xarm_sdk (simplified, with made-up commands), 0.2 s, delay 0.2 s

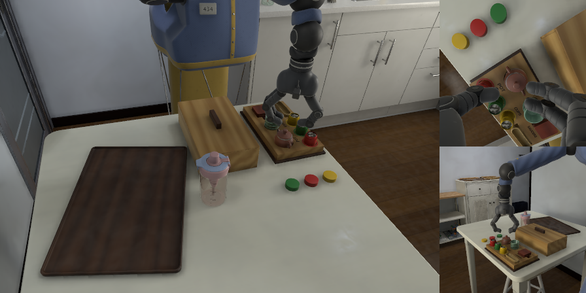R 721 20 100, 0 1 -100, -60 -80 -1, 42, tips 0 -33 158, 15 31 160, -15 31 160. Camera 1389 -462 636, -73 29 -62, 34 94 3
arm.set_servo_cartesian([721.3, 20.3, 100.5, -179.6, 0.7, -37.0])
arm.set_gripper_position(233)
arm.move_thumb(0.0, -33.3, 158.2)
arm.move_index(15.2, 30.8, 159.5)
arm.move_middle(-15.2, 30.9, 159.5)

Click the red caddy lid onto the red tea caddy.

arm.set_servo_cartesian([801.4, 19.7, 95.6, -179.3, 0.4, -53.4])
arm.set_gripper_position(236)
arm.move_thumb(0.0, -32.7, 158.1)
arm.move_index(15.2, 32.0, 159.9)
arm.move_middle(-15.2, 32.1, 159.9)
